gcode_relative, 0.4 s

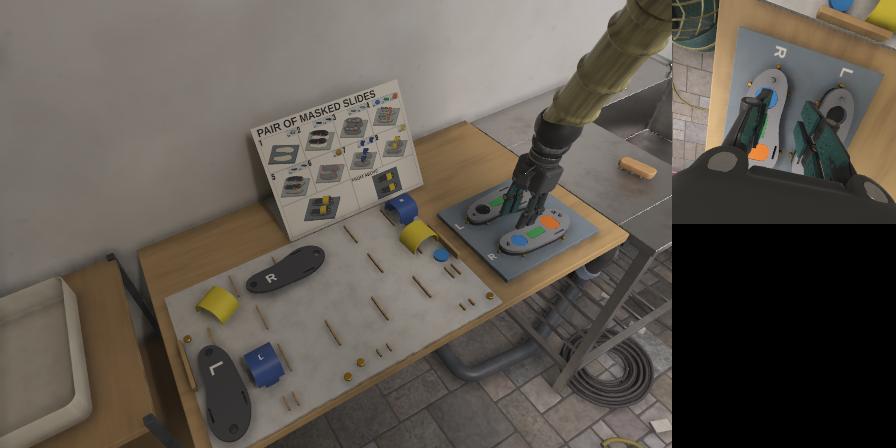R 355 -704 99, 10 11 -99, 78 -62 1, 40. Base. Camera 392 133 853, 33 -62 -71, -91 -41 -7

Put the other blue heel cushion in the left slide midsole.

G91 G1 X83.7 Y64.8 Z4.5 A10.8 B-8.0 C-2.9 S40.3
